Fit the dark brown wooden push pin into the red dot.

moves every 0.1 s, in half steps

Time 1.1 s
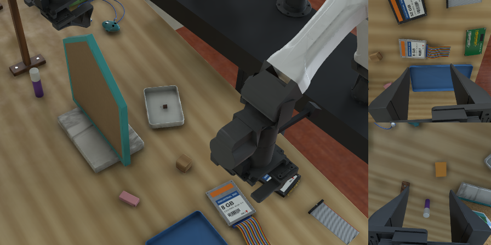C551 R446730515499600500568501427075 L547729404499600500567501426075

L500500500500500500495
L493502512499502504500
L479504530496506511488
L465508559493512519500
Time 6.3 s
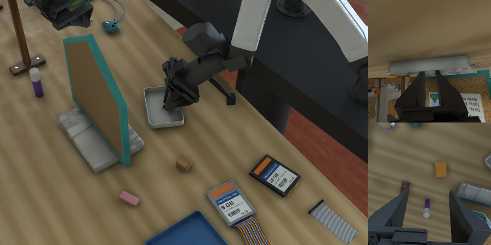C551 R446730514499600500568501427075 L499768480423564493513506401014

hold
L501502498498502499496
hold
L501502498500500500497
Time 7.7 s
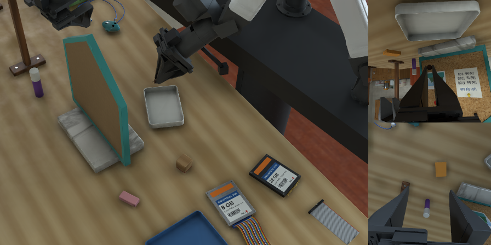C551 R446730514499600500568501427075 L492747484424562482526505404009

L438392525500474506500
L432408520499474504500
L428420519497474501500
L418434510497474501500
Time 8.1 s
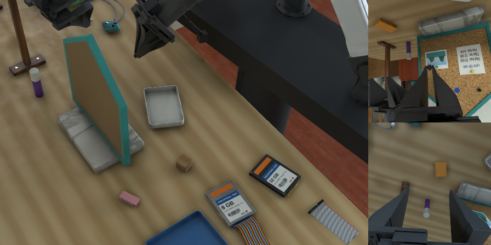C551 R446730514499600500568501427075 L480731487427561469541504409009

L416446499497472501500
L426462490498476499500
L438474482496480499500
L453488477497486497500
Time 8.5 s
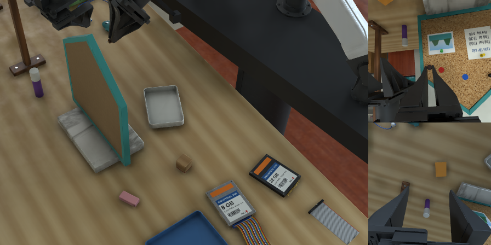C551 R446730514499600500568501427075 L466722487431560460553504415009

L466494478
L481500482499496497500
hold
hold
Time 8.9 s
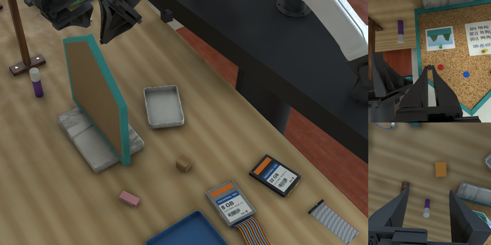C551 R446730514499600500568501427075 L463721484432560458554503416009

hold
L493508486501500498500
L489508474
L487508467501498498500
L488510465501498496500
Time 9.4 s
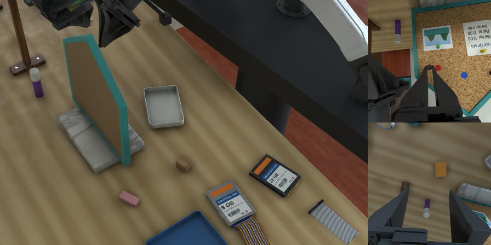C551 R446730515499600500568501427075 L462721481433561458555503417009

L486510466501498496500
L481510467
L478510468501498496500
L480512470
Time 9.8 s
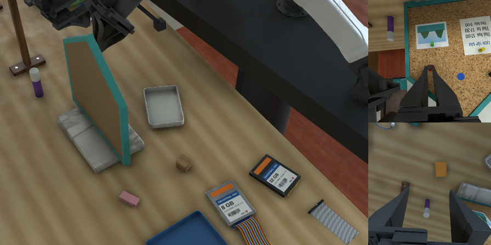C551 R446730514499600500568501427075 L459721475434562457557504418009

L481510477500498496500
L487510484
hold
hold
